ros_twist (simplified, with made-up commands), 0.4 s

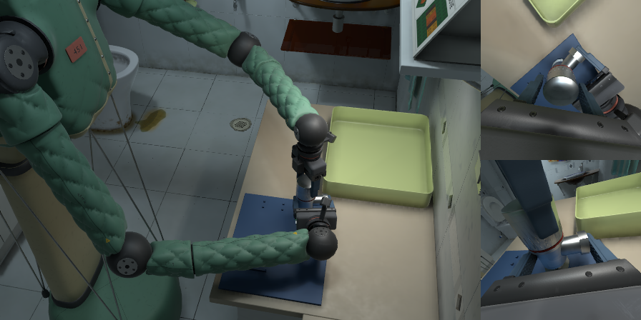R 770 3 847, -20 95 -24, 98 21 -1, 89. L 752 -1 914, 0 0 -100, 62 -79 0, 66. Camera 821 -1106 2050, -17 71 -69, 98 20 -3

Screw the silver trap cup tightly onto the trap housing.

right_twist: {linear: {x: 0.000, y: 0.000, z: 0.000}, angular: {x: 0.00, y: 0.00, z: 0.00}}
right_gripper: {position: 0.079}
left_twist: {linear: {x: -0.001, y: 0.000, z: 0.001}, angular: {x: -0.01, y: 0.00, z: 1.13}}
left_gripper: {position: 0.053}
